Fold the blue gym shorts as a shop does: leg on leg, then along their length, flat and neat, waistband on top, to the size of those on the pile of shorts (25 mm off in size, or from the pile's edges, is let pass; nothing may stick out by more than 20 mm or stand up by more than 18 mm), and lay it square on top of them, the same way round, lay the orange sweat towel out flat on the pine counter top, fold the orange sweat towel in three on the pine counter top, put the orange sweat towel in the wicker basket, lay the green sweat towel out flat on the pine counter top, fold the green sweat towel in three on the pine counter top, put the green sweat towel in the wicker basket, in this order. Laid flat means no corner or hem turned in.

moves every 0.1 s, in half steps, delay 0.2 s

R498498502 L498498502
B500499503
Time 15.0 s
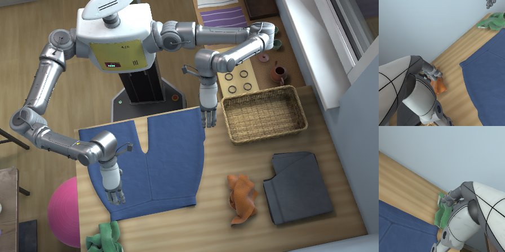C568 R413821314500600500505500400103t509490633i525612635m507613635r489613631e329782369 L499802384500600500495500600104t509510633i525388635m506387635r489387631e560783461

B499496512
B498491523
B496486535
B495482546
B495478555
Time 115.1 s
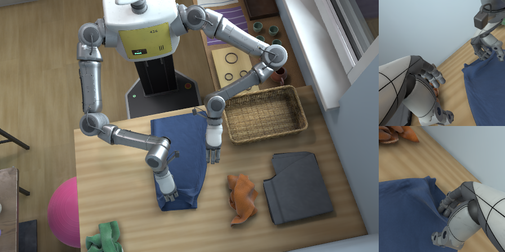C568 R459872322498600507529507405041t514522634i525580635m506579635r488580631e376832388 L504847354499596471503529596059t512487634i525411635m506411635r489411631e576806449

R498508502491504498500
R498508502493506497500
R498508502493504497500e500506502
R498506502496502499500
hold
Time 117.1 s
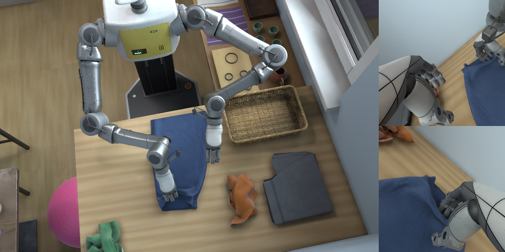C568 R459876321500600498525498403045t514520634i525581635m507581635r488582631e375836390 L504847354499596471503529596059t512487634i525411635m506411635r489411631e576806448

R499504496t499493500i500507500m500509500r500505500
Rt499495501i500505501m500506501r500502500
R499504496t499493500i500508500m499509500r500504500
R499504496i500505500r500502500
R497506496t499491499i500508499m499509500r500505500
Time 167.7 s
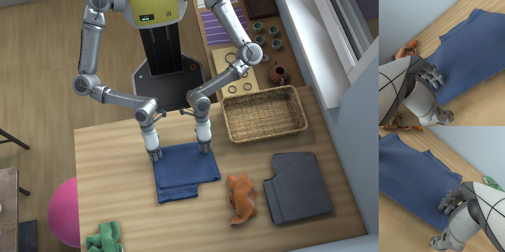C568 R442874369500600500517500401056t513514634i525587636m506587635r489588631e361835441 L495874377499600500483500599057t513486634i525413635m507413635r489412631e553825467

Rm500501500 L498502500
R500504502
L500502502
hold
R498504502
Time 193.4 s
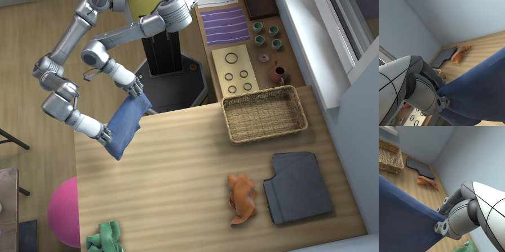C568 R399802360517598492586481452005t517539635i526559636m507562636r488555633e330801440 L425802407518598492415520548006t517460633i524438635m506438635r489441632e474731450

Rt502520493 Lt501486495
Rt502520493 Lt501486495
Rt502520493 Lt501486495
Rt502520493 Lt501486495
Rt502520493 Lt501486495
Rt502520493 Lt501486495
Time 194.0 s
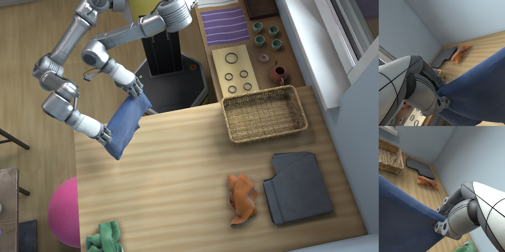C568 R399802360517598492586481452005t517539635i526559636m507562636r488555633e330801440 L425802407518598492415520548006t517460633i524438635m506438635r489441632e474731450

Rt502520493 Lt501486495
Rt502520493 Lt501486495
Rt502520493 Lt501486495 B503500504
Rt502520493 Lt501486495 B509500509
Rt502520493 Lt501486495 B516499515
Rt502520493 Lt501486495 B522499521
Rt502520493 Lt501486495 B527500527
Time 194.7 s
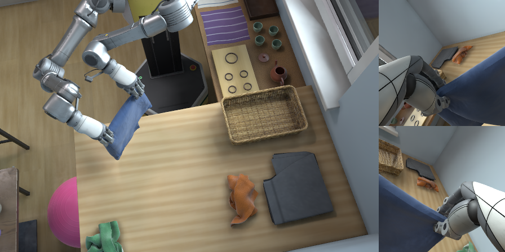C568 R403802358518598492586481454005t517539635i526559636m507562636r488555633e332801437 L427801405518598492414520546006t517460633i524438635m506438635r489441632e476731449

Rt502520493 Lt501486495 B532500532
Rt502520493 Lt501486495 B537500537
Rt502520493 Lt501486495 B542500542
Rt502520493 Lt501486495 B546500545
Rt502520493 Lt501486495 B549500548
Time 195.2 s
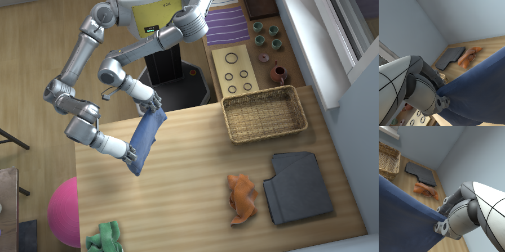C568 R428802338518598494591481464005t517539635i526559636m507562636r488555633e347801411 L447802388519598494409520536006t517460633i524438635m506438635r489441632e488731438

Rt502520493 Lt501486495 B551500551
Rt502520493 Lt501486495 B553500553
Rt502520493 Lt501486495 B554500554
R501494506498500500500t502520493 Lt501486495 B555501555
Rt502520493 Lt501486495 B555501555
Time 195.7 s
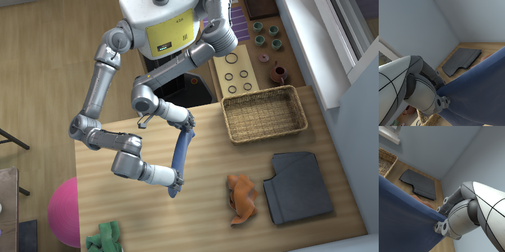C568 R472802312519598498596481481005t517539635i526559636m507562636r488555633e378801370 L482802365520598498404520519006t517460633i524438635m506438635r489441632e513731423

Rt502520493 Lt501486495 B555500555
Rt502520493 Lt501486495 B553500553
Rt502520493 Lt501486495 B550500550
Rt502520493 Lt501486495 B547500547
Rt502520493 Lt501486495 B544500544
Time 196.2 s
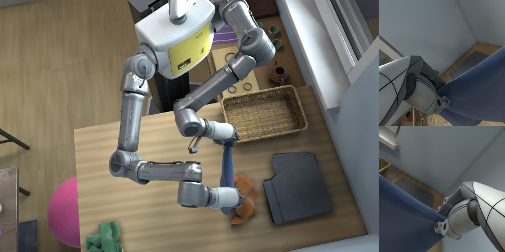C568 R530802294519598501598481503005t517539635i526559636m507561636r488555633e429801327 L528802347520598502402520497006t517460633i524438635m506438635r489441632e548731410

Rt502520493 Lt501486495 B539500539
Rt502520493 Lt501486495 B535500535
Rt502520493 Lt501486495 B530500530
Rt502520493 Lt501486495 B525500524
Rt502520493 Lt501486495 B518499518
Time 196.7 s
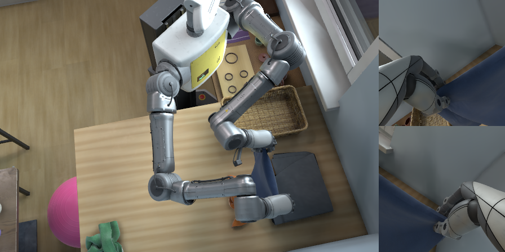C568 R566802289519598504597481516004t517539635i526559636m507561636r488555633e459801310 L556802342519598505403520484006t517460633i524438635m506438635r489441632e566731407

Rt502520493 L497496505t501486495 B512499513
Rt502520493 Lt501486495 B506500507
Rt502520493 Lt501486495
R499496504t502520493 Lt501486495
Rt502520493 Lt501486495
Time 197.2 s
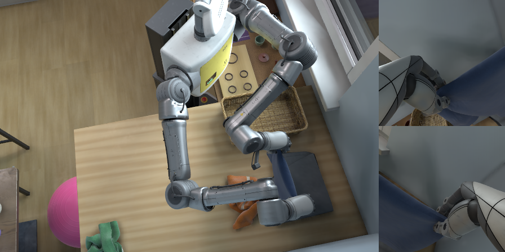C568 R579802289518598505596481521004t517539635i526559636m507561636r488555632e475801303 L568802341519598506404520479006t517460633i524438635m506438635r489441632e576731406

Rt502520493 Lt501486495
Rt502520493 Lt501486495
Rt502520493 Lt501486495
Rt502520493 Lt501486495
Rt502520493 Lt501486495
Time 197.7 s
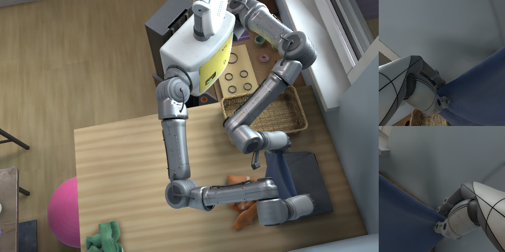C568 R579802289519598505596481521004t517539635i526559636m507561636r488555632e475801303 L568802341519598506404520479006t517460633i524438635m506438635r489441632e576731406

Rt502520493 Lt501486495
Rt502520493 Lt501486495
Rt502520493 Lt501486495
Rt502520493 Lt501486495
Rt502520493 Lt501486495
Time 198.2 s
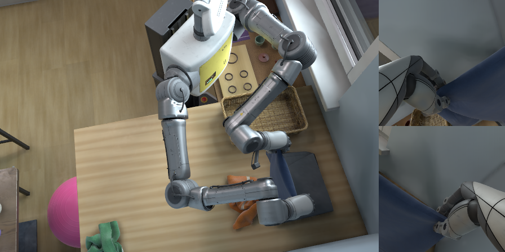C568 R579802289519598505596481521004t517539635i526559636m507561636r488555632e475801303 L567802341519598506404520479006t517460633i524438635m506438635r489441632e576731406

Rt502520493 Lt501486495
Rt502520493 Lt501486495
Rt502520493 Lt501486495
Rt502520493 Lt501486495
Rt502520493 Lt501486495
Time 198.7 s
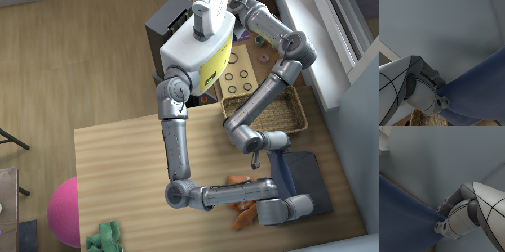C568 R579802289519598505596481521004t517539635i526559636m507561636r488555632e475801303 L567802341519598506404520480006t517460633i524438635m506438635r489441632e576731406

Rt502520493 Lt501486495
Rt502520493 Lt501486495
Rt502520493 Lt501486495
Rt502520493 Lt501486495
Rt502520493 Lt501486495
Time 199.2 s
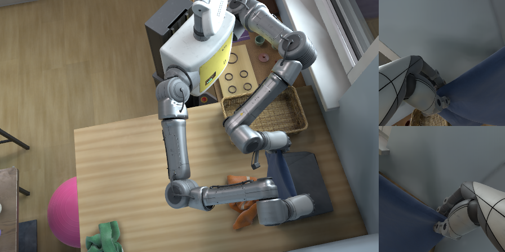C568 R579802289519598505596481521004t517539635i526559636m507561636r488555632e475801303 L567802341519598506404520480006t517460633i524438635m506438635r489441632e576731406

Rt502520493 Lt501486495
Rt502520493 Lt501486495
Rt502520493 Lt501486495
Rt502520493 Lt501486495
Rt502520493 Lt501486495
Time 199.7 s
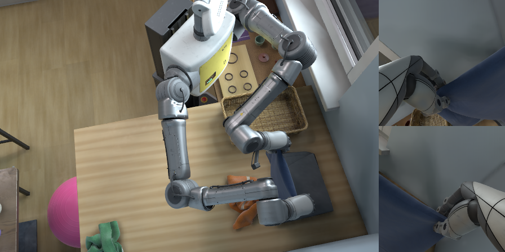C568 R579802289519598505596481521004t517539635i526559636m507561636r488555632e475801303 L567802341519598506404520479006t517460633i524438635m506438635r489441632e576731406

Rt502520493 Lt501486495
Rt502520493 Lt501486495
Rt502520493 Lt501486495
Rt502520493 Lt501486495
Rt502520493 Lt501486495
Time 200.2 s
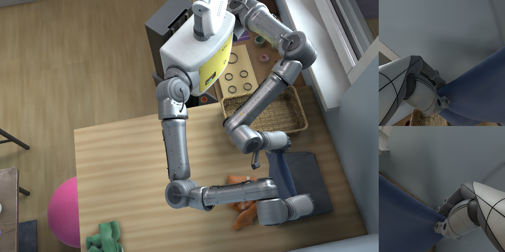C568 R579802289519598505596481521004t517539635i526559636m507561636r488555632e475801303 L567802341519598506404520480006t517460633i524438635m506438635r489441632e576731406

Rt502520493 Lt501486495
Rt502520493 Lt501486495
Rt502520493 Lt501486495
Rt502520493 Lt501486495
Rt502520493 Lt501486495
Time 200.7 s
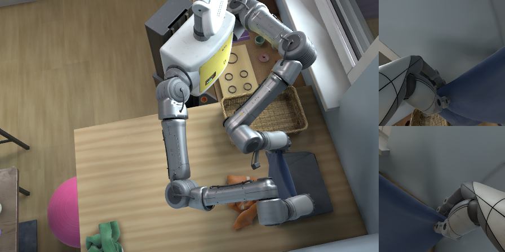C568 R579802289519598505596481521004t517539635i526559636m507561636r488555632e475801303 L567802341519598506404520479006t517460633i524438635m506438635r489441632e576731406

Rt502520493 Lt501486495
Rt502520493 Lt501486495
Rt502520493 Lt501486495
Rt502520493 Lt501486495
Rt502520493 Lt501486495
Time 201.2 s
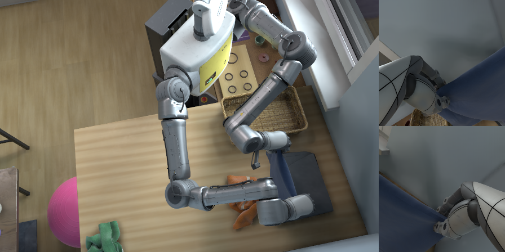C568 R579802289519598505596481521004t517539635i526559636m507561636r488555632e475801303 L567802341519598506404520480006t517460633i524438635m506438635r489441632e576731406

Rt502520493 Lt501486495
Rt502520493 Lt501486495
Rt502520493 L499498504t501486495
R492500502t502520493 L495500503498500500500t501486495
R484502501498500498500t502520493 L486504501496500499500t501486495e500520490
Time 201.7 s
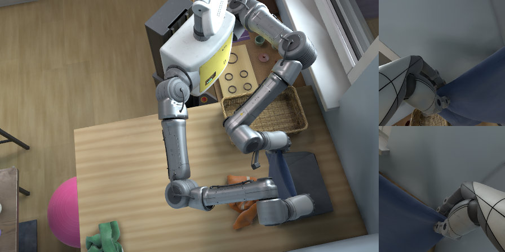C568 R579802289519598505596481521004t517539635i526559636m507561636r488555632e475801303 L567802341519598506404520479006t517460633i524438635m506438635r489441632e576731406

R479506498t502520493 L482506500t501486495e501530485
R477510497t502520493 L482510500t501486495e499532484
R481512498t502520493 L485514499t501486495e495526487
R488514500t502520493 L488516500500502500500t501486495
R494518501500502502500t502520493 L493520504500502502500t501486495
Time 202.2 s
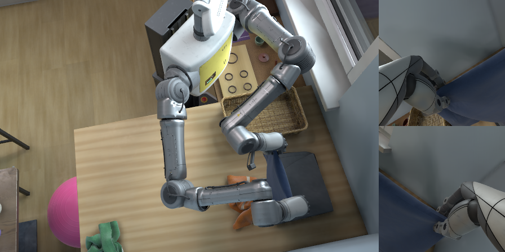C568 R574805288519598504596480521004t517539635i526559636m507561636r488555632e470803303 L564805340520598504404520479006t517460633i524438635m506438635r489441632e576736404

R498522502499502504500t502520493 L499524504499500504500t501486495
R501528504499500506500t502520493 L501528504497500507500t501486495e501510496
R503530505497498507500t502520493 L503530504497500507500t501486495e496498499
R505530505497500507500t502520493 L505528505497500507500t501486495
R509526506497500507500t502520493 L509526506499500506500t501486495e502500502
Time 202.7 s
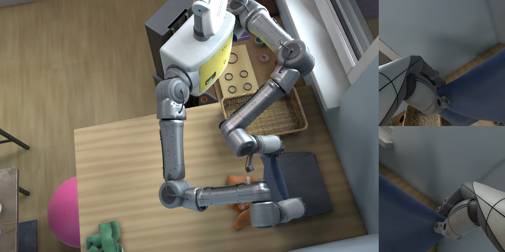C568 R574811287516599504597484520004t517539635i526559636m507561636r488555632e469805304 L563811339516599503403517480006t517460633i524438635m506438635r489441632e576739403

R518526508t502520493 L518526508499500506500t501486495e501492504
R524524509499500504500t502520493 L524524509499500504500t501486495e509496506
R526524509499500506500t502520493 L527524511497500505500t501486495e522508506
R526524509t502520493 L529524510497500507500t501486495e526514505
R526524509497500505500t502520493 L526522509499500506500t501486495
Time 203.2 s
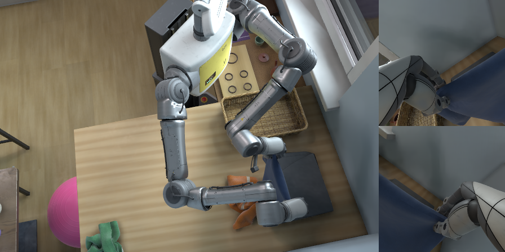C568 R579820288510599502597490520004t517539635i526559636m507561636r488554632e474807305 L568820341511599502403511480006t517460633i524439635m506438635r489441632e579737405

R524520507497500505500t502520493 L524522509499500504500t501486495
R524520509499500504500t502520493 L522522510499500504500t501486495
R524520509499500504500t502520493 L524520509499500504500t501486495
R522518508497500505500t502520493 L524520509499500504500t501486495
R522518510499500504500t502520493 L522518510499500504500t501486495
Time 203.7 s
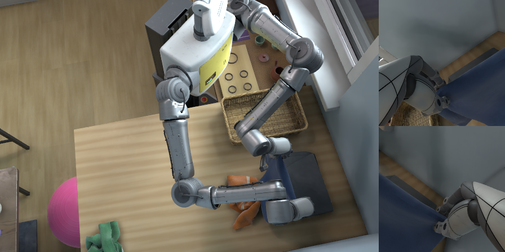C568 R585827290506600501598494521004t517539635i526559636m507561636r488554632e481809306 L574827342506600502402506480006t517460633i524439635m506438635r489441632e586740407

R522518508499500504500t502520493 L520518508499500504500t501486495
R520516508t502520493 L520516508499500504500t501486495
R518514507498500502500t502520493 L520514508499500504500t501486495
R516512507498500502500t502520493 L518512507t501486495e524524507
R516510507499500504500t502520493 L514512507498500502500t501486495
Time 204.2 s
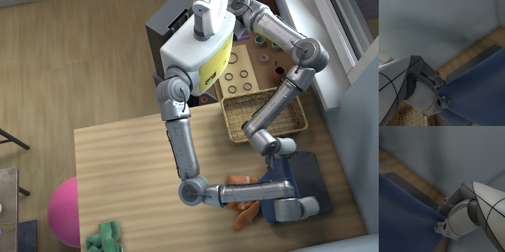C568 R591832291502600501598498521004t517539635i526559636m507561636r488554632e487810307 L580832343502600501402502480005t517460633i524439635m506438635r489441632e591743409

R514508507t502520493 L513510505498500502500t501486495
R507504505t502520493 L509504506t501486495
R503500504498500500500t502520493 Lt501486495
Rt502520493 Lt501486495
Rt502520493 L498498502t501486495
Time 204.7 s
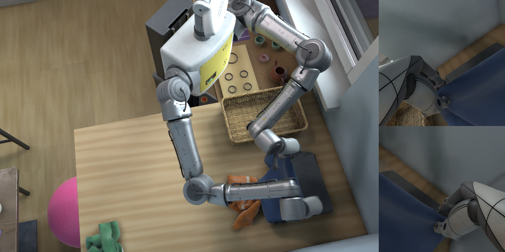C568 R594834292500600500598500520004t517539635i526559636m507561636r488554632e490810308 L583834344500600500402500480005t517460633i524439635m506438635r489441632e595746410

Rt502520493 Lt501486495
Rt502520493 Lt501486495
Rt502520493 Lt501486495
R501496504t502520493 L501496504t501486495
Rt502520493 Lt501486495
Rt502520493 Lt501486495
Rt502520493 Lt501486495
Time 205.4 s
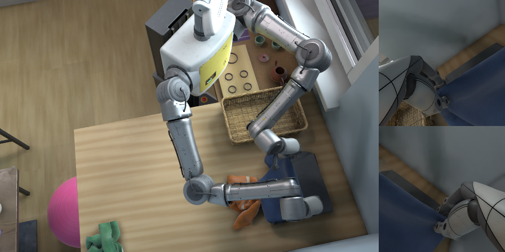C568 R594834292500600500598500521004t517539635i526559636m507561636r488554632e490810308 L583834344500600500402501480005t517460633i524439635m506438635r489441632e595746410

Rt502520493 Lt501486495
R501496504t502520493 L503498505t501486495
R508496507t502520493 L509498506498500502500t501486495
R516498507t502520493 L516498507t501486495
R522498508t502520493 L520498508t501486495
R524496507498500502500t502520493 L524498509t501486495
R522496508t502520493 L524498509500498502500t501486495
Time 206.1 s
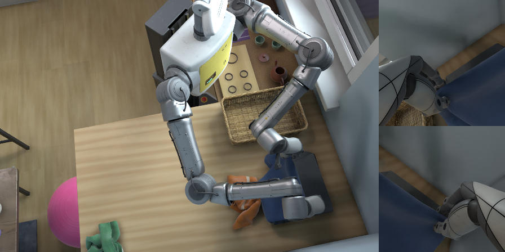C568 R597834293500600500598500521004t517539635i526559636m507561636r488554632e493810309 L586834345499600500402499480005t517460633i524439635m506438635r489441632e597746412

R522496510t502520493 L522498510t501486495
R520498508t502520493 L520498508498500502500t501486495
R513498505t502520493 L514498507t501486495
R507496505t502520493 L507498505t501486495
Rt502520493 Lt501486495
